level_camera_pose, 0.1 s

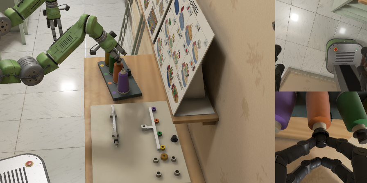R -65 970 1529, 52 79 32, -46 -6 89, 12, tips 18 -14 147, 18 14 147, -18 6 143, -18 -6 143. L -423 1017 1823, 0 100 0, 38 0 -92, 126, tips 18 74 147, 18 -74 147, -18 -74 147, -18 74 147. Base. Camera 1144, 1 61 79, 100 -1 0
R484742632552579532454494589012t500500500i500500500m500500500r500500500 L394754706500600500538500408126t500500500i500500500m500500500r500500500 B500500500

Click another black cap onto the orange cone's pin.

R484745632552579532454494589000t500511496i499482492m500494497r500507497
